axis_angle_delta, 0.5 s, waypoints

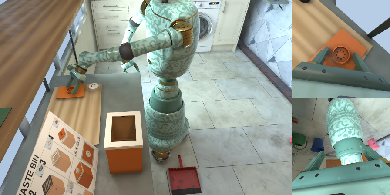R 189 -256 689, -33 55 -77, -87 -50 1, 110. L 697 58 897, 61 18 -77, 29 -96 0, 76. Base. Camera 637 1173 1672, -28 -72 -64, -93 36 1

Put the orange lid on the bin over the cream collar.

left position: 0.0 0.0 0.0; rotation: 0.89 -0.36 -0.29 0.2; gripper: 3.0
